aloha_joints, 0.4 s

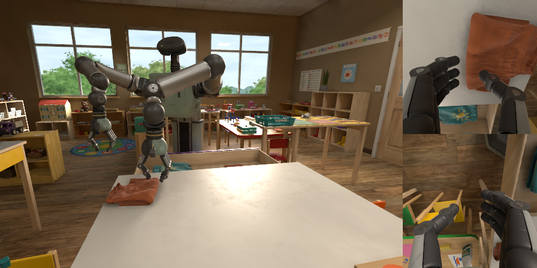R joints 115 31 -120 106 -69 16 42, 516 -173 884, -1 -1 -100, -51 86 -1, 37, tips 0 -28 145, 23 27 147, 0 27 147, -23 27 147. L joints 108 23 -127 77 -63 23 -101, 634 193 847, 1 -3 -100, 41 -91 3, 33, tips 0 25 144, 23 -26 146, 0 -26 146, -23 -26 146. Torso joints 653. Base. Camera 1216 584 1167, -92 -33 -23, -33 94 0
[1.885, 0.393, -2.210, 1.335, -1.093, 0.407, -1.770, 0.26, 0.000, 0.025, 0.144, 0.023, -0.026, 0.146, 0.000, -0.026, 0.146, -0.023, -0.026, 0.146, 2.008, 0.545, -2.097, 1.857, -1.206, 0.273, 0.729, 0.30, 0.000, -0.028, 0.145, 0.023, 0.027, 0.147, 0.000, 0.027, 0.147, -0.023, 0.027, 0.147, 0.653, 0.000, 0.000, 0.000]

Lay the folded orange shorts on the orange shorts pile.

[1.848, 0.435, -2.190, 1.361, -1.027, 0.364, -1.763, 0.29, 0.000, 0.028, 0.145, 0.023, -0.027, 0.147, 0.000, -0.027, 0.147, -0.023, -0.027, 0.147, 2.008, 0.546, -2.097, 1.857, -1.206, 0.273, 0.729, 0.30, 0.000, -0.028, 0.145, 0.023, 0.027, 0.147, 0.000, 0.027, 0.147, -0.023, 0.026, 0.147, 0.653, 0.000, 0.000, 0.000]
